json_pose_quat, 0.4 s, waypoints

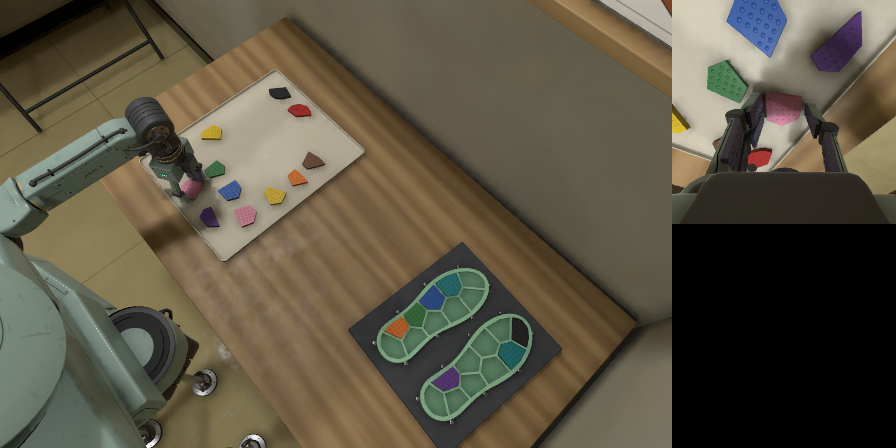R 468 333 31, 0 0 -100, -84 -54 0, 54. Base. Camera 393 -278 962, 27 30 -91, 75 -66 0
{"arm": {"position": [0.468, 0.333, 0.031], "rotation": [0.002, 0.877, -0.480, -0.001], "gripper": 0.054}, "base": [0.000, 0.000, 0.000]}

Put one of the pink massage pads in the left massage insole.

{"arm": {"position": [0.468, 0.333, 0.027], "rotation": [0.001, 0.876, -0.482, -0.001]}}
